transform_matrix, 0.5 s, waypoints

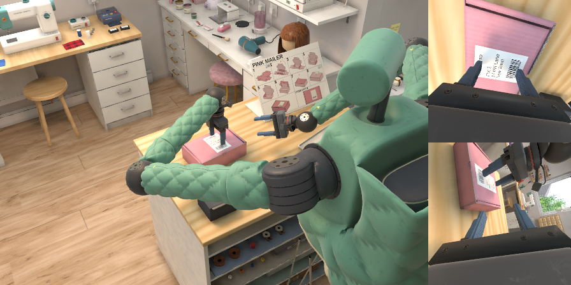R 696 -73 151, 68 68 -27, 34 4 94, 60. L 778 88 101, 0 0 -100, -100 -10 0, 74. Base. Camera -520 751 1251, 70 -35 -63, -48 -88 -4
right matrix: -0.651 0.340 0.679 0.696 0.730 0.036 0.682 -0.073 0.207 0.940 -0.272 0.151; gripper: 0.060
left matrix: 0.097 -0.995 -0.001 0.778 -0.995 -0.097 0.001 0.088 -0.001 0.001 -1.000 0.101; gripper: 0.074
base: 0.000 0.000 0.000

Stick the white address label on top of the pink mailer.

right matrix: -0.652 0.340 0.678 0.701 0.730 0.036 0.683 -0.107 0.208 0.940 -0.272 0.159
left matrix: 0.097 -0.995 -0.003 0.774 -0.995 -0.097 0.001 0.088 -0.001 0.003 -1.000 0.080
